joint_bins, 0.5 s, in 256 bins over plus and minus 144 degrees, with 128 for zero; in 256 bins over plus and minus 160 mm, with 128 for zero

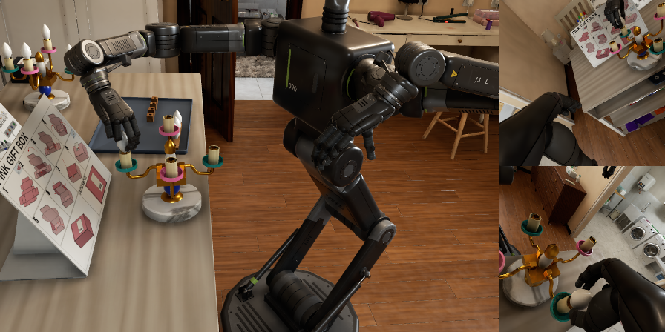R joints 88 29 -80 61 121 -85 -71, 529 -117 1064, -3 2 -100, -25 97 2, 33, tips 15 23 124, 24 71 125, 7 71 125, -10 40 65, -21 40 58. L joints 69 121 -39 140 117 -64 9, 237 342 1183, 0 0 -100, -94 34 0, 96, tips 15 12 123, 21 -106 124, 4 -106 125, -13 -107 122, -28 -104 102. Torso joints 357. Base. Camera 857 911 1652, -48 -70 -52, -84 54 5

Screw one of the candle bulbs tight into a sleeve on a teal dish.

128 128 128 128 128 128 128 67 128 130 128 128 124 128 128 125 128 128 128 128 127 128 129 128 128 128 128 128 128 128 255 128 128 128 128 128 128 128 128 128 128 128 128 128 128 128 128 128 128 128
